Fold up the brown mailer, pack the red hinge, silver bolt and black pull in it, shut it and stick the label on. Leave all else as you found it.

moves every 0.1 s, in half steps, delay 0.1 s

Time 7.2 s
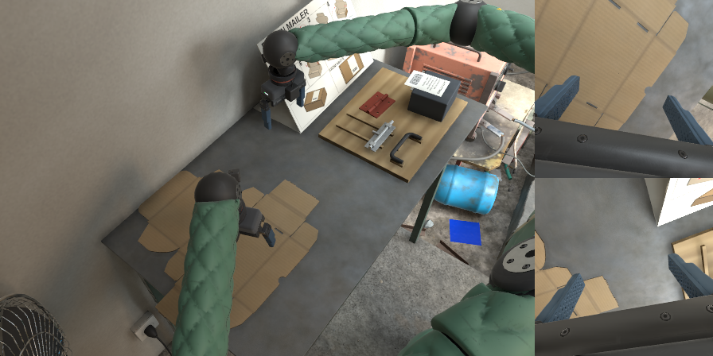C552 R499728473500600500575500566110e621683505 L474732382516598514593490464110e468682249

L492496511501510502500e487490526
L493496508499510503500e487488521
L493496508500510504500e487486521
L492496507500510504500e487482518
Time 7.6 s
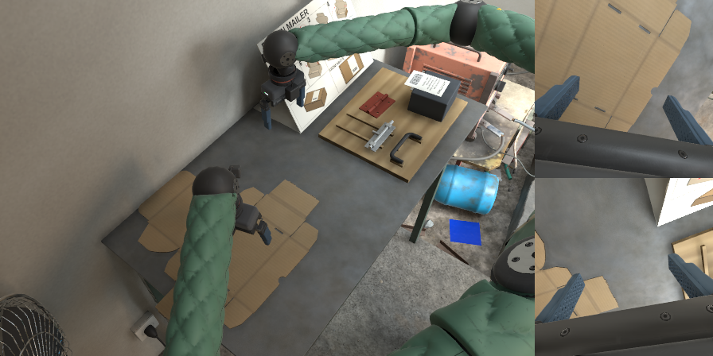C552 R499728473500600500575500566110e621683505 L472732385515598513590492456110e466677251

L491496505500510504500e489484517
L491496505500508504500e490488519
L491496505499508503500e489486517
L490496503499508503500e490486515
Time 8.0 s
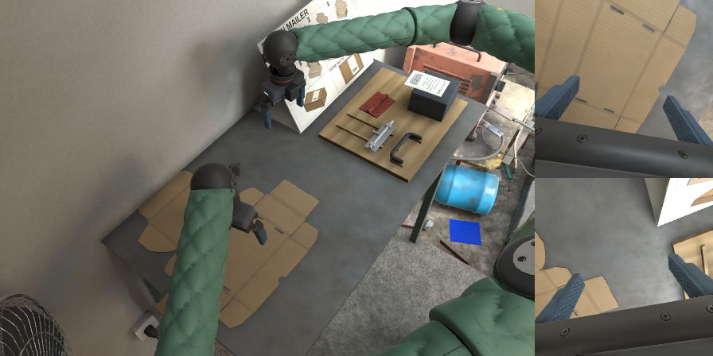C552 R499728473500600500575500566110e621683505 L470732386513598512587495450110e464673253

L489494501500508504500e491484516
L489496501500508504500e492486514
L489494501500508504500e492488518
L488494500499506503500e492488518
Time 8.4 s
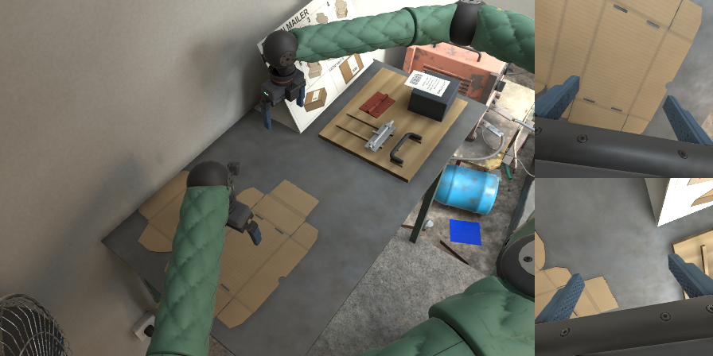C552 R499728473500600500575500566110e621683505 L467732386511599511583497445110e463668254

L488496500499506503500e492488518
L490496499499506503500e493488516
L492496498497506504500e492488511
L492494498499504503500
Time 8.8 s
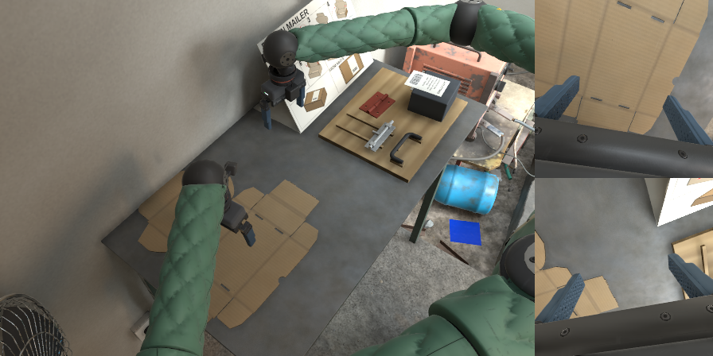C552 R499728473500600500575500566110e621683505 L464732386510599510581498442110e462665255

L490494499500504504500e493486513
L489494497500504504500e493482513
L491494496499504503500e494488510
L491496496498504501500e494492510
